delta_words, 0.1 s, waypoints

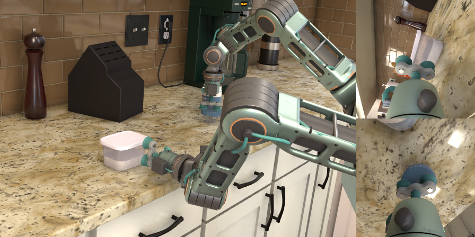R 144 458 1586, 1 100 0, 100 -1 -5, 0. L -48 444 1115, -77 -5 64, -3 100 3, 40. Camera 1475, 2 30 95, 100 -7 0

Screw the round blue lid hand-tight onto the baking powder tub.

R right 3 up 43 away 16 ccw 5 L up 1 away 1 tipaway 0
